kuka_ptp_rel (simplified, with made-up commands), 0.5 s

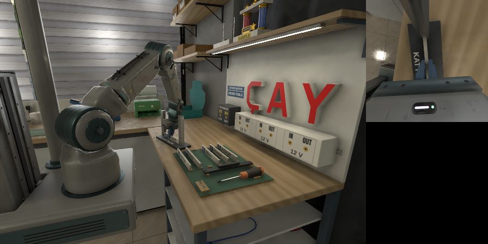R joints -41 52 17 87 6 32 116, 390 529 919, -11 31 -94, 94 34 0, 7. Torso joints 605. Base. Camera 193 -513 1285, 25 93 -25, 96 -27 -2

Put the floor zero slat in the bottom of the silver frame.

PTP_REL {A1 0.18, A2 -0.10, A3 0.08, A4 0.23, A5 0.03, A6 -0.11, A7 -0.13}
GRIP(19.8)
